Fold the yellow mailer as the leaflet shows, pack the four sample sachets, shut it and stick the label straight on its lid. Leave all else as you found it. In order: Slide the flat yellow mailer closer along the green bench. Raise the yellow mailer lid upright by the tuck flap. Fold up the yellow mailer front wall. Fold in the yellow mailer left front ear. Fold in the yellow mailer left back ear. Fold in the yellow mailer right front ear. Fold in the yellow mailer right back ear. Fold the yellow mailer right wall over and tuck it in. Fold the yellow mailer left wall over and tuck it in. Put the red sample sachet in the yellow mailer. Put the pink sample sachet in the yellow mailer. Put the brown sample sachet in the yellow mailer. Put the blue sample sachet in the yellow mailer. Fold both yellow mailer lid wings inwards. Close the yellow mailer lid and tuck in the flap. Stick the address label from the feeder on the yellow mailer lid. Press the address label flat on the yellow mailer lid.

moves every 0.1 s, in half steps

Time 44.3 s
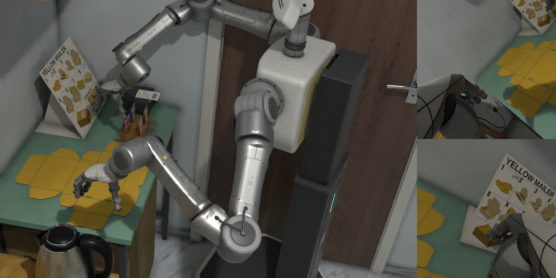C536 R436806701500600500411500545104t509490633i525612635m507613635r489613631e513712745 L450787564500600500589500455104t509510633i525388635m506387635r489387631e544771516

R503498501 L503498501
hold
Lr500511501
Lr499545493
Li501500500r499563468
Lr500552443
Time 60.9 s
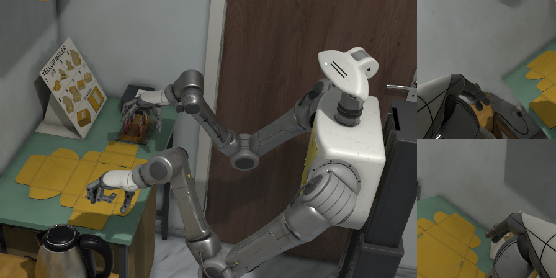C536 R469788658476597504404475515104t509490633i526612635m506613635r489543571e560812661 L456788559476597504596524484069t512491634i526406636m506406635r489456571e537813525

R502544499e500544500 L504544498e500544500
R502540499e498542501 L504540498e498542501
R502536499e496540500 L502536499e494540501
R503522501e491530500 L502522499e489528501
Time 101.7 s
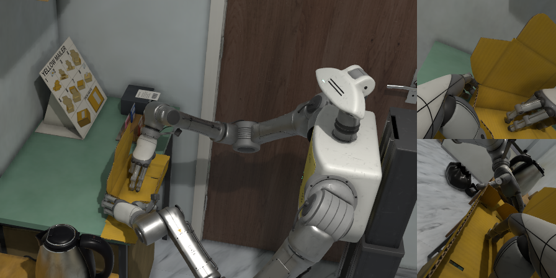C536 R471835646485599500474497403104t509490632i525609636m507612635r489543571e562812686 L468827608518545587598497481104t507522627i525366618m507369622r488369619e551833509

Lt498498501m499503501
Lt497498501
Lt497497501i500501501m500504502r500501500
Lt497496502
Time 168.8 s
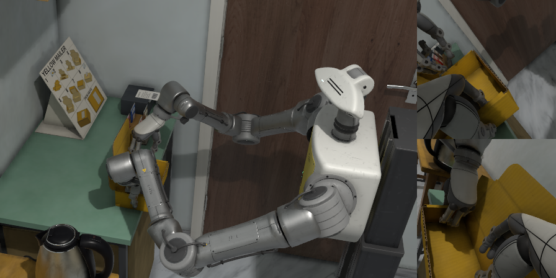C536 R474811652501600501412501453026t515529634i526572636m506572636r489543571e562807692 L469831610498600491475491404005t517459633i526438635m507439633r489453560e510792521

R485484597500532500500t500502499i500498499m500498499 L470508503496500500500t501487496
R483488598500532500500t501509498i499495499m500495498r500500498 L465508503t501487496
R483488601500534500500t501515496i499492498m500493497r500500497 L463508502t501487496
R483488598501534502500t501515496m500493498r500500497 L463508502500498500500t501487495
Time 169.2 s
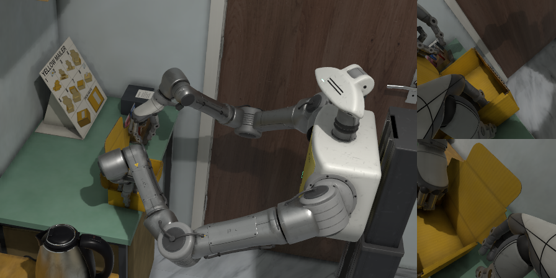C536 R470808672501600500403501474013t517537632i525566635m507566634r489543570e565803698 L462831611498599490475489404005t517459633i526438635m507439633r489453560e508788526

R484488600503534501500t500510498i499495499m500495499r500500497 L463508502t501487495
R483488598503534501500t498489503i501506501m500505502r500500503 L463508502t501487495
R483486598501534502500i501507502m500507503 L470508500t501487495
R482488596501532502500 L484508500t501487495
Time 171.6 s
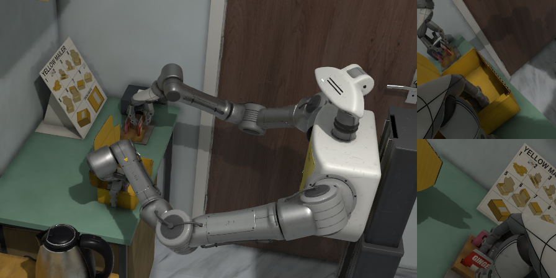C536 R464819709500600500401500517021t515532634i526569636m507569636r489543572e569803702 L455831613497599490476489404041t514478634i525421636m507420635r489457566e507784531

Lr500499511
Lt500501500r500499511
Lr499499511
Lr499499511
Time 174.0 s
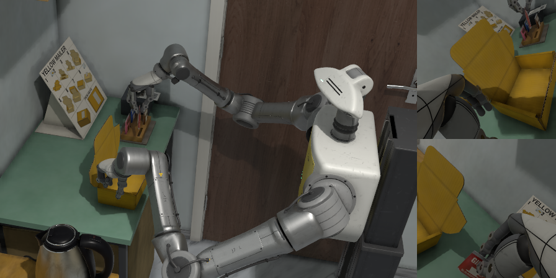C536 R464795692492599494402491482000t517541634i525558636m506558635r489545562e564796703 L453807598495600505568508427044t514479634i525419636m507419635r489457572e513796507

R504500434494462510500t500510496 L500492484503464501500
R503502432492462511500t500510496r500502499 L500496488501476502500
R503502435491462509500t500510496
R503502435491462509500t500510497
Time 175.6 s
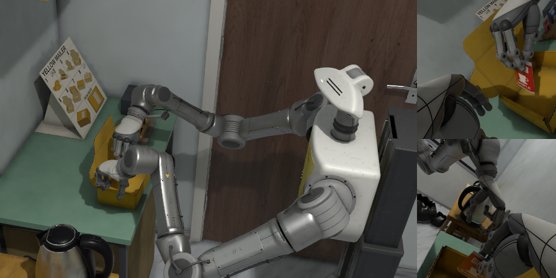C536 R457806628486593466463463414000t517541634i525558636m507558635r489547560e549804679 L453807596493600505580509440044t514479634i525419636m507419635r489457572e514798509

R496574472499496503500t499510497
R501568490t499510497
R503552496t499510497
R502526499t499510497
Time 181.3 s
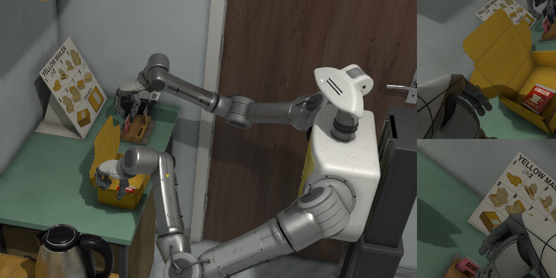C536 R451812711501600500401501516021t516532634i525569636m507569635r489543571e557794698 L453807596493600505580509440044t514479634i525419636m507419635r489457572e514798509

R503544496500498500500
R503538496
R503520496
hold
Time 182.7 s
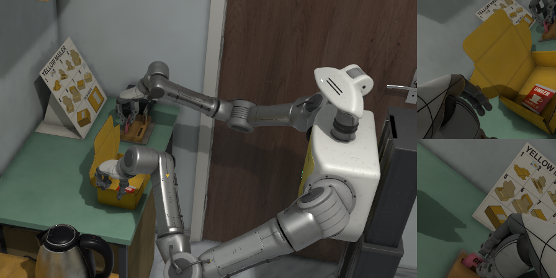C536 R451819711501600500401501515004t517540635i526559636m507560635r489543571e558797697 L453807596493600505580509440044t514479634i525419636m507419635r489457572e514798509

R501492497t500502499i500499499m500497500
R501470497t501507498i499496499m500499499
R502442499t502513497i499494499m499498498r500500497
R504414498t502514496i498493498m499496497
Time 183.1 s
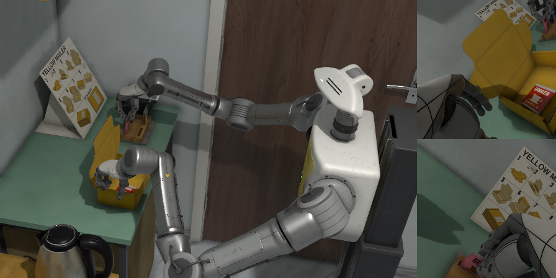C536 R451814711501600500401501515002t517540635i526558636m507559636r489543570e557795698 L453807596493600505580509440044t514479634i525419636m507419635r489457572e514798509

R503400494500498500500t501512496i498493497m499495497r500500497
R506406478499490503500t501512496i498492497m500494497r500500497
R511424462497480506500t501512496r500500497
R516456446495470507500t501512496r500500497
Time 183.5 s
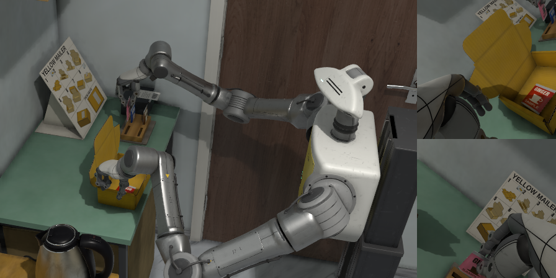C536 R452798708499600500401499511001t517541634i526558636m507559635r489544566e555789700 L453807596493600505580509440044t514479634i525419636m507419635r489457572e514798509

R519484439493466508500t501512496r500501497
R519500435493464508500t501512496r500501497
R518502433494462510500t501512496r500501497
R517502431494462510500t501512496r500501498e507526487
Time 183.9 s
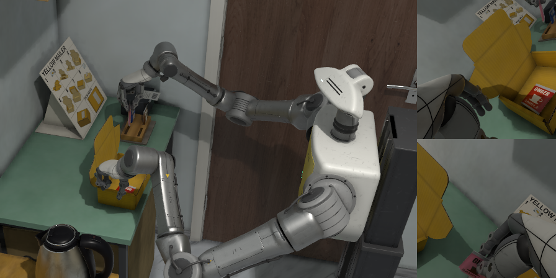C536 R455795695492600495402492484001t517541634i526558636m507559635r489545562e558792700 L453807596493600505580509440044t514479634i525419636m507419635r489457572e514798509

R520502432491462509500t501512496
R520502432491462509500t501512496r500502499
R519500435493462508500t501512496i498492497m499495498
R518502433493464508500t501512496
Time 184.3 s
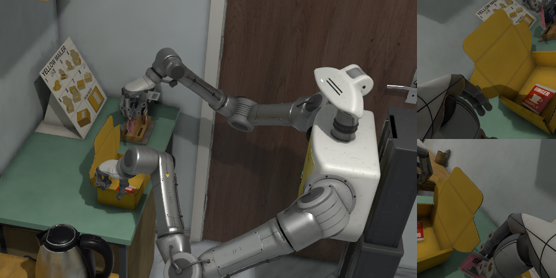C536 R458795683488599489409485462001t517541634i526558636m507559635r489546561e559797699 L453807596493600505580509440044t514479634i525419636m507419635r489457572e514798509

R517502431491464509500t501512496
R517502431492462511500t501512496
R516502434492462511500t501512496
R517504431493462508500t501512496
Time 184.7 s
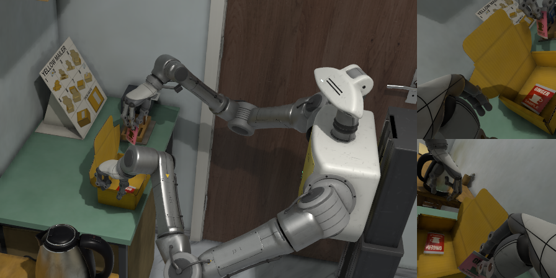C536 R461796668485597480425476439001t517541634i526558636m507559635r489547560e560800696 L453807596493600505580509440044t514479634i525419636m507419635r489457572e514798509

R512506427493462508500t500512496
R505510417494464510500t500512496
R497516408492464511500t500512496
R489522401493466508500t500512496e464512447
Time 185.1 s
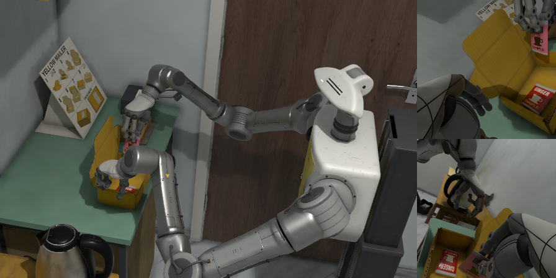C536 R462798651484595473445469423001t517541634i526558636m507559635r489547560e556802691 L453807596493600505580509440044t514479634i525419636m507419635r489457572e514798509

R482526400495470507500t500512496
R479534404495474507500t500512496
R480542415497478506500t500512496
R488558441497484504500t500512496
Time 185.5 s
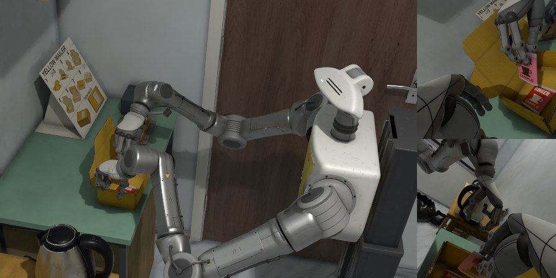C536 R458804634486593467461464415001t517541634i526558636m507559635r489547560e550804680 L453807596493600505580509440044t514479634i525419636m507419635r489457572e514798509

R495568466t500512496
R500564488t500512496
R502548495t500512496
R504526498t500511496
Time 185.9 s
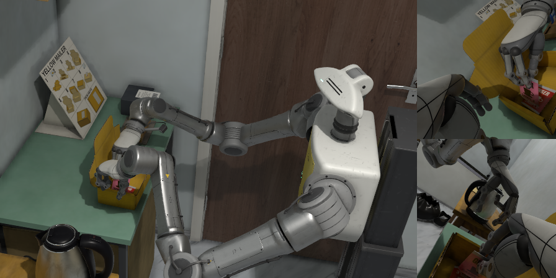C536 R457818627487593466465463414001t517541634i526558636m507559635r489547560e551808676 L453807596493600505580509440044t514479634i525419636m507419635r489457572e514798509

Rt500511496
R502498499t500512496
Rt500512496i498492497
Rt500512496
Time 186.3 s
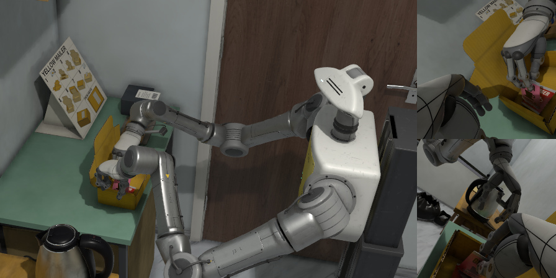C536 R457819627486593466465463414001t517541634i526557636m507558635r489547560e552809676 L453807596493600505580509440044t514479634i525419636m507419635r489457572e514798509

Rt500512496
Rt500512496
R503498501t499512496
Rt499512496
Rt499512496
Rt499512496
Rt499512496
Rt500506498i499496498m500498499
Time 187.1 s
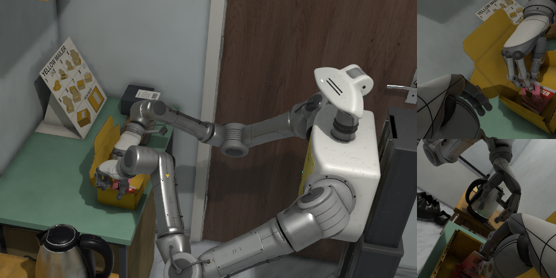C536 R457819628486593466465463414001t517541634i526557636m507558635r489547560e552809676 L453807596493600505580509440044t514479634i525419636m507419635r489457572e514798509

Rt500501500i500499500m500499500
Rt500499500i500501500m500501500
Ri500501500
Rt500500499i500501500m500501500
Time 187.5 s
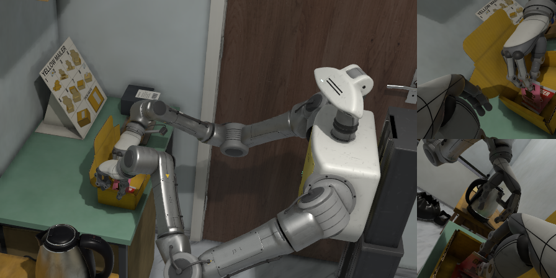C536 R457819628486593466465463414004t517539635i526559636m507560635r489547560e552809676 L453807596493600505580509440044t514479634i525419636m507419635r489457572e514798509

Rt500499500i500502500m500502500
Rt499496500i500505500m500505500
Rt499492500i500510500m500508500r500498505
Rt499494500m500507500
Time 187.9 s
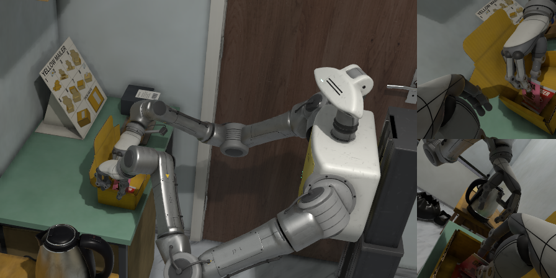C536 R457819628486593466465463414017t516533634i526566636m507566635r489545563e552809676 L453807596493600505580509440044t514479634i525419636m507419635r489457572e514798509

Rr500499506
Rr500499506
hold
R498500505t500501500r500499503
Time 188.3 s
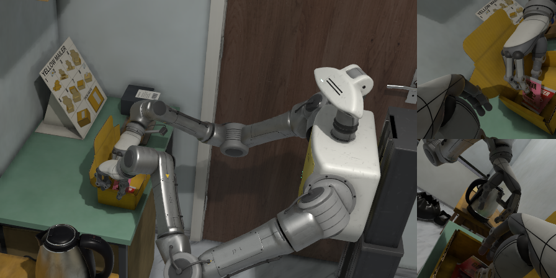C536 R457819628486593466465463414021t515531635i526569636m507569635r489544570e552809676 L453807596493600505580509440044t514479634i525419636m507419635r489457572e514798509

R494506515504500500500r500499502
R495510521506500499500
R501516527505500497500
R507520528505500497500
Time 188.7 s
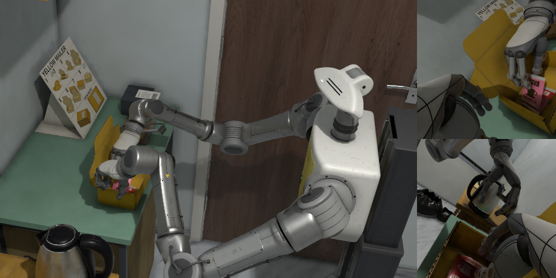C536 R456822633488594469465466413021t516532635i526569636m507569635r489543571e551808678 L453807596493600505580509440044t514479634i525419636m507419635r489457572e514798509

R509522529506500499500
R508522527506500499500
R508522527505500497500
R507510526507500496500
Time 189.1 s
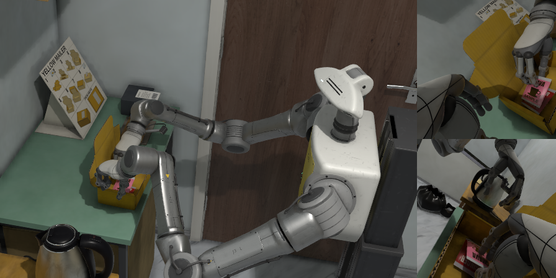C536 R458827639489596472464470411021t516532635i526569636m507569635r489543571e553808680 L453807596493600505580509440044t514479634i525419636m507419635r489457572e514798509

R506492524513502495500
R505460518518508492500
R510428510522518490500
R514412517520528491500e490472519
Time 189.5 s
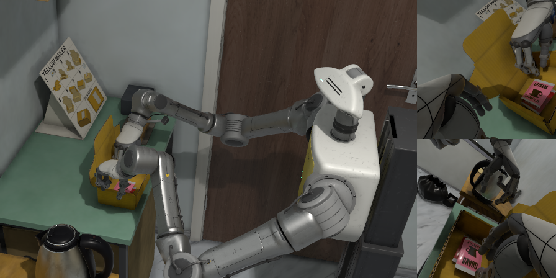C536 R459818643493599486455484412020t516532635i526569636m507569635r489543571e552804684 L453807596493600505580509440044t514479634i525419636m507419635r489457572e514798509

R519418535516534491500e499478523
R520442557510538492500
R518466574506538494500
R515480585504538495500
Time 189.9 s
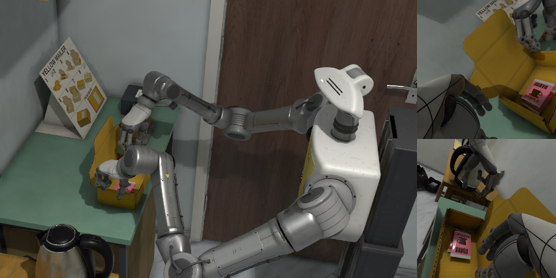C536 R463807656495600494433492426020t516532635i526569636m507569635r489543571e555801690 L453807596493600505580509440044t514479634i525419636m507419635r489457572e514798509

R515484590504540495500
R513486593504540495500
R509490595504540498500
R507492599504540498500
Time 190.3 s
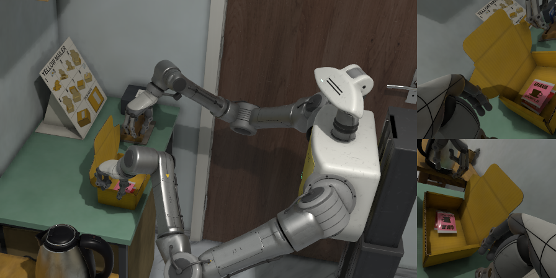C536 R465805675496600497415495448020t516532635i526569636m507569635r489543571e561800697 L453807596493600505580509440044t514479634i525419636m507419635r489457572e514798509

R506494602503540496500e519494522
R505494605503540496500e515492519
R505496605503540496500e514492517
R504494603502540499500
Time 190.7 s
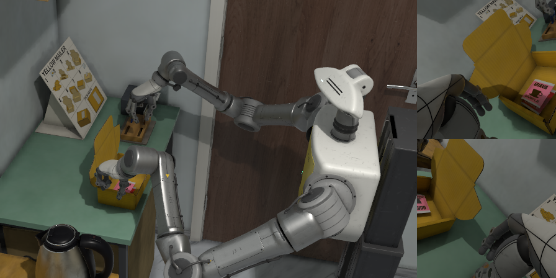C536 R466805697498600498403498474020t516532635i526569636m507569635r489543571e566799702 L453807596493600505580509440044t514479634i525419636m507419635r489457572e514798509

R504494603502540499500
R505494605503540496500
R502494604503540496500
R502506595504538498500
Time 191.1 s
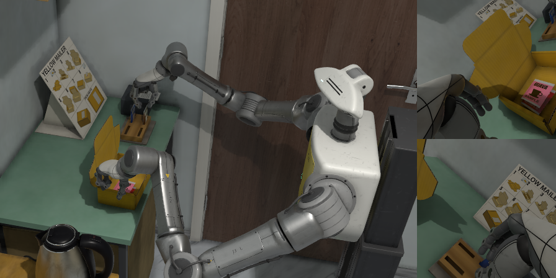C536 R466804719500600499400500502020t516532635i526569636m507569635r489543571e567795706 L453807596493600505580509440044t514479634i525419636m507419635r489457572e514798509

R503530580504532498500
R505538554504522498500
R502522524
hold
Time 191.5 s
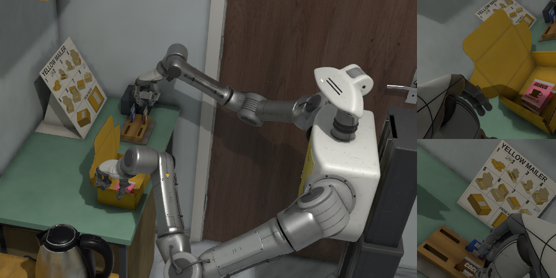C536 R467810729501600499401501515020t516532635i526569636m507569635r489543571e569795707 L453807596493600505580509440044t514479634i525419636m507419635r489457572e514798509

hold
R503498496501500502500
hold
hold
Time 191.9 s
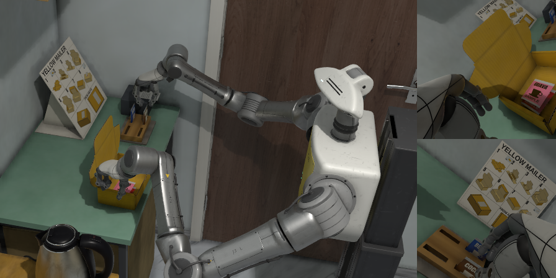C536 R467810729500600500401500515020t516532635i526569636m507569635r489543571e569796707 L453807596493600505580509440044t514479634i525419636m507419635r489457572e514798508

R501518497
R502538499
R502548499
R502538499
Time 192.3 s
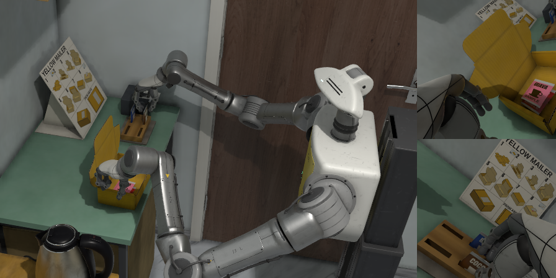C536 R467816729500600500401500515020t516532635i526569636m507569635r489543571e570798706 L453807596493600505580509440044t514479634i525419636m507419635r489457572e514798509

R501522497
hold
hold
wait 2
Rt500503500i500496500m500498500
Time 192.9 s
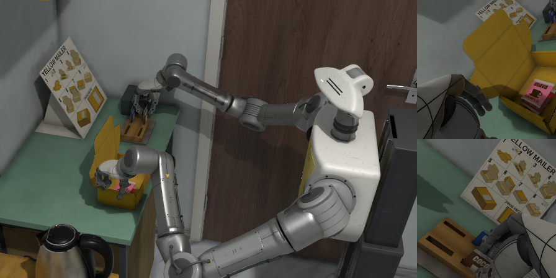C536 R467819729500600500401500515020t516532635i526569636m507569635r489543571e571800705 L453807596493600505580509440044t514479634i525419636m507419635r489457572e514798509

Rt501506500i500493500m500495500
Ri500493500m500495500
Rt501505500i499493499m500495500
Rt501505500i499493499m500495500
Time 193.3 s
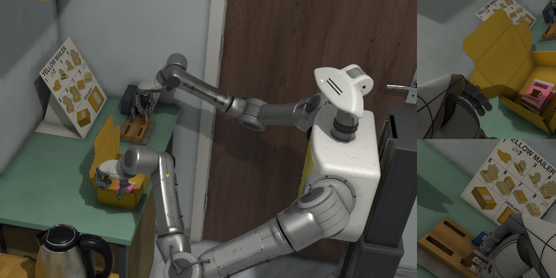C536 R467819729500600500401500515006t517539635i526560636m507563636r489543571e571800705 L453807596493600505580509440044t514479634i525419636m507419635r489457572e514798509

Rt501505500i500494500m500495500
Rt500501500i500499500m500494500
Rt500502499i500498499m500497499
Rt501507497i499496498r500500499
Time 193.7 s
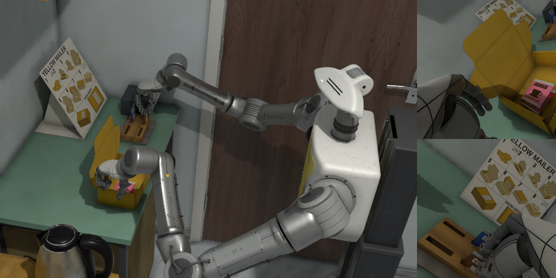C536 R467819729500600500401500515003t517539635i526558636m507558636r489543571e571799705 L453807596493600505580509440044t514479634i525419636m507419635r489457572e514798509

Rt502513496i499494498m500498498r500500497
R504492498t502515496i498493498m500496498
R504468498t501513496r500500497
R502438499t501512496m499495497r500500497
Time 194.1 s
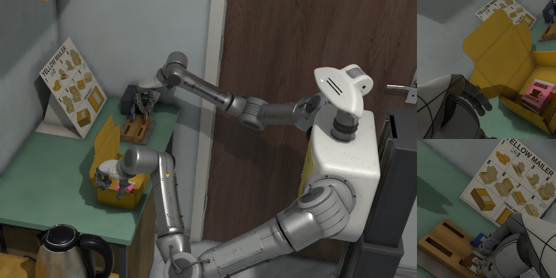C536 R467817729500600500401500515001t517542635i526558636m507559636r489543568e571799706 L453807596493600505580509440044t514479634i525419636m507419635r489457572e514798509

R501408497t501512496i498492497r500500497
R501394493500498500500t501512496r500500497
R501406470499488503500
R501430444496478505500t501512496r500501497
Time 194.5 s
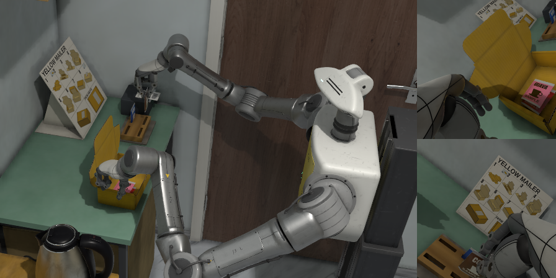C536 R467797725499600500401499510001t517542635i526558636m506559635r489543564e567791708 L453807596493600505580509440044t514479634i525419636m507419635r489457572e514798508

R500464422495468507500t501512496m500495498r500501497
R500486413494464510500t501512496
R500500409492460511500t501512496r500501498
R499502407491460509500t501512496
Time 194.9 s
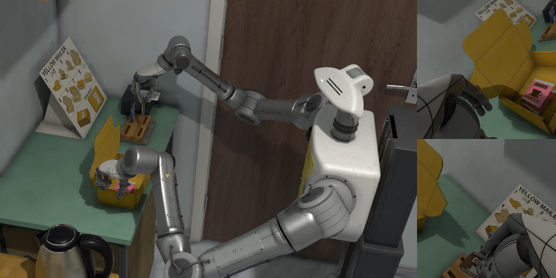C536 R466794708493600495401492485001t517542635i526558636m507559635r489545561e567793707 L453807596493600505580509440044t514479634i525419636m507419635r489457572e514798509

R501502406491460509500t501512496r500502499
R501502406492462511500t501512496
R499502407492462511500t501512496
R499502407492460511500t501512496
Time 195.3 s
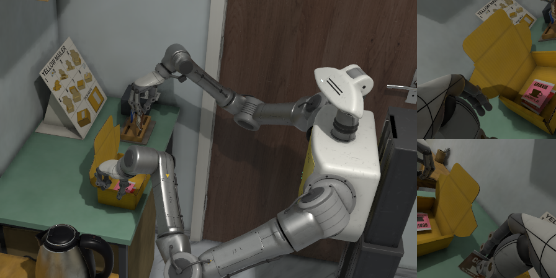C536 R465795689488599488410484460001t517542635i526558636m507559635r489546560e566797703 L453807596493600505580509440044t514479634i525419636m507419635r489457572e514798509

R499502407492460511500t501512496e479518470
R499502407492460511500t501512496e477518467
R498504405491460509500t500512496
R498502405491460509500t500512496
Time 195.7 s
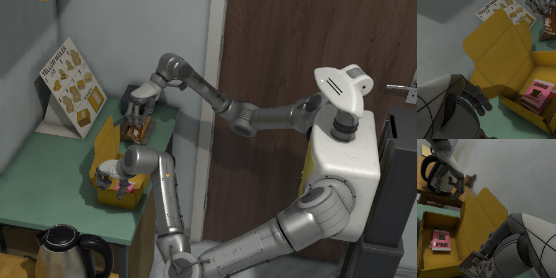C536 R465796673485597481424477440001t517542635i526558636m507559635r489546560e562801698 L453807596493600505580509440044t514479634i525419636m507419635r489457572e514798509

R498506405494462510500t500512496
R494508403494462510500t500512496
R487516398492462511500t500512496
R481524396491464509500t500512496
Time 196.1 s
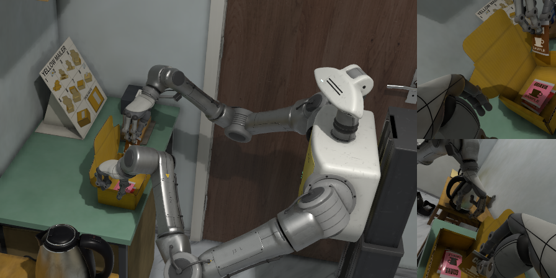C536 R462799650485595472447468421001t517542635i526558636m507559635r489546560e557803691 L453807596493600505580509440044t514479634i525419636m507419635r489457572e514798509

R479530395493466508500t500512496
R477536401496470509500t500512496e462510439
R484552425497478506500t500512496
R492566452497488504500t500512496
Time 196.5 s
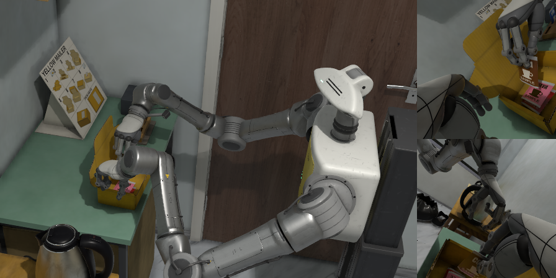C536 R458808633487593466464464414001t517542635i526558636m507559635r489546560e550805680 L453807596493600505580509440044t514479634i525419636m507419635r489457572e514798509

R498566476t500512496
R501552490t500512496
R503528496t500512496
Rt500512496
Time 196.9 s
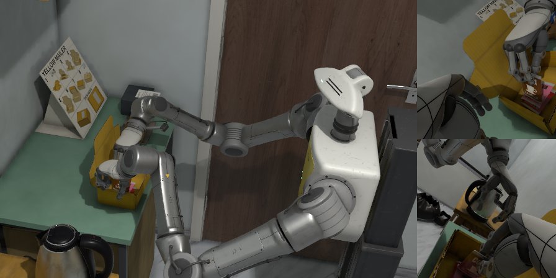C536 R458817630486593466465463414001t517542635i526558636m507559635r489546560e552809677 L453807596493600505580509440044t514479634i525419636m507419635r489457572e514798509

Rt500512496
Rt500512496
Rt500509497i499494498m500496498
Rt500503499i500498499m500499499
Rt500499500i500501500m500501500
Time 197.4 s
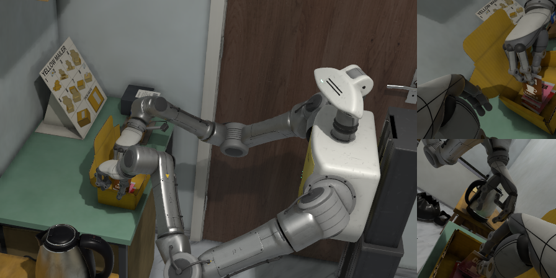C536 R458817630486593466465463414002t517541635i526558636m507559635r489546560e552809677 L453807596493600505580509440044t514479634i525419636m507419635r489457572e514798509

hold
Ri499501500m500501500
Rt500499500i500501500m500501500
Rt500497500i500503500m500503500
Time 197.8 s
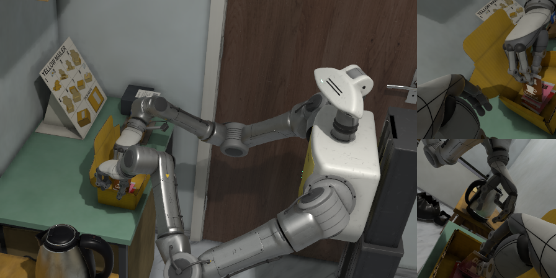C536 R458817631486593466465463414005t517539635i526560636m507561635r489546560e552809677 L453807596493600505580509440044t514479634i525419636m507419635r489457572e514798509

Rt499493500i500508500m500506500r500499503
Rt499493500i500509500m500508500r500498506
Rm500505500r500497507
Rr500499506
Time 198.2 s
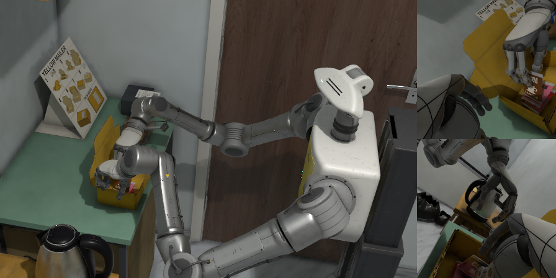C536 R458817631486593466465463414020t515532635i526569636m507569635r489544566e552809677 L453807596493600505580509440044t514479634i525419636m507419635r489457572e514798509

Rr500499505
Rr500500503
hold
R501498502
